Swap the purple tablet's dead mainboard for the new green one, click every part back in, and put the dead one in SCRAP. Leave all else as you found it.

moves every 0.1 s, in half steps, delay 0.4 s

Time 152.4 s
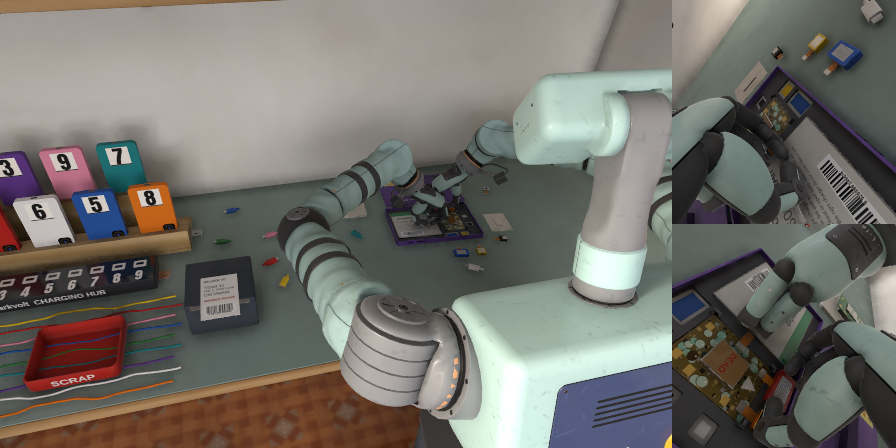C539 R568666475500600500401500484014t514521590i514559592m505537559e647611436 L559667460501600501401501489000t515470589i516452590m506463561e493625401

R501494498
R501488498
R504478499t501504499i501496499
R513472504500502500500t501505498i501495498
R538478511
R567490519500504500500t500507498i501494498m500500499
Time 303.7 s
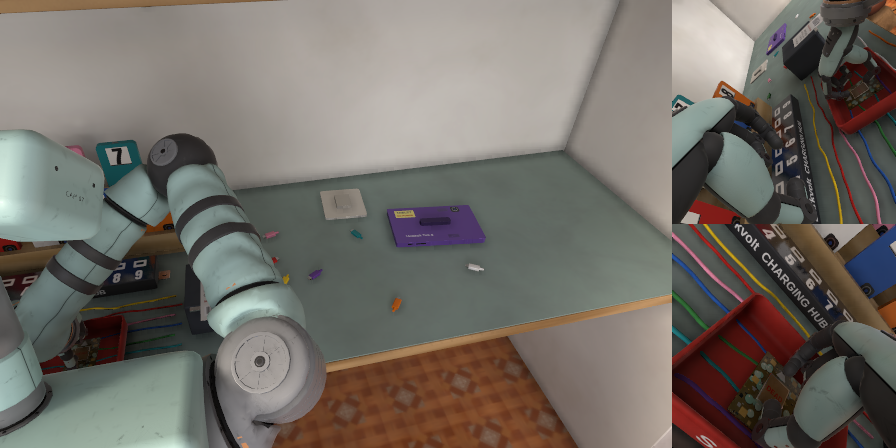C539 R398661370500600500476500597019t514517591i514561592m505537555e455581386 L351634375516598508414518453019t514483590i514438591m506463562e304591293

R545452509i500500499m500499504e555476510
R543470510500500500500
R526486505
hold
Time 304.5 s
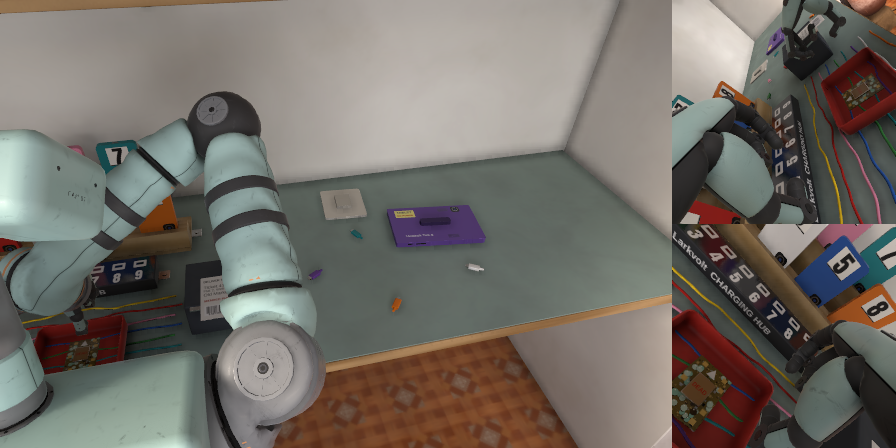C539 R408644373500600500476500597021t513516591i514562591m505536562e470567386 L351634375516598508414518453019t514483590i514438591m506463562e304591293

hold
R502496499
hold
hold
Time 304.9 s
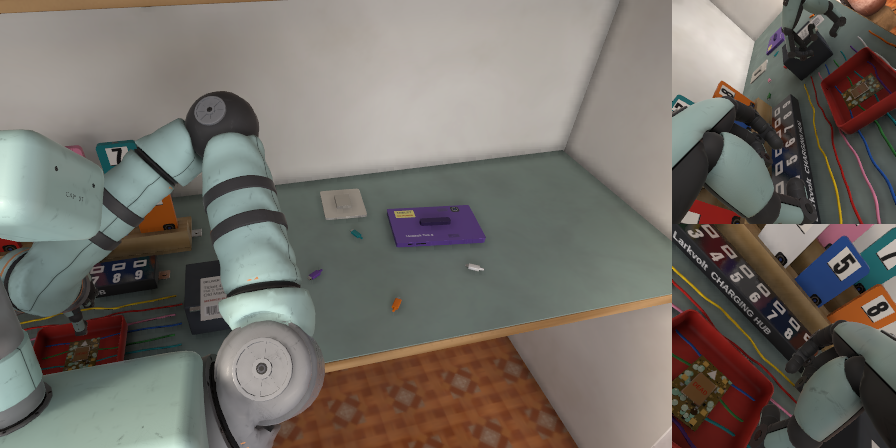C539 R408644372500600500476500597021t513516591i514562591m505536562e470567386 L351634375516598508414518453019t514483590i514438591m506463562e304591293

hold
hold
hold
hold
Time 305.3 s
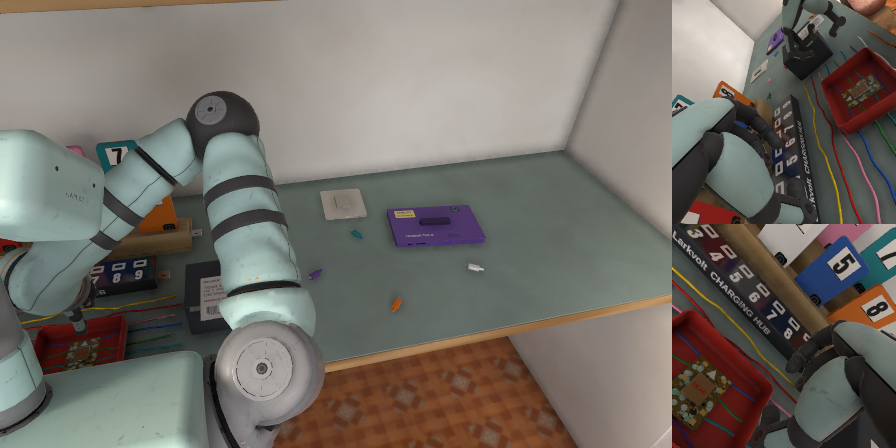C539 R408644372500600500476500597021t513516591i514562591m505536562e470567386 L351634375516598508414518453019t514483590i514438591m506463562e304591293

hold
hold
hold
hold
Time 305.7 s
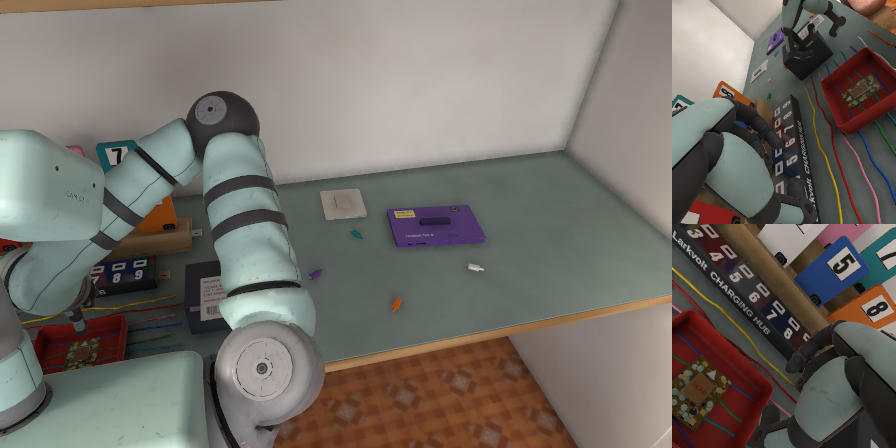C539 R408644373500600500476500597021t513516591i514562591m505536562e470567386 L351634375516598508414518453019t514483590i514438591m506463562e304591293

done
